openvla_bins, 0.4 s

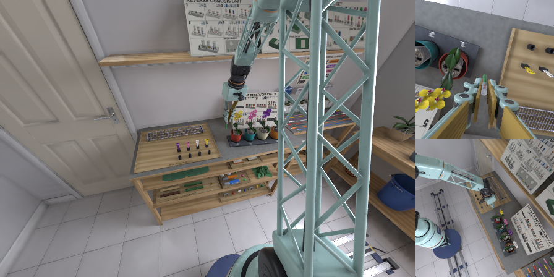R 136 -138 938, -7 65 76, -96 17 -23, 11. Camera 744, 0 -76 -65

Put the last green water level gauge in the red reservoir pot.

192 116 147 128 128 128 10
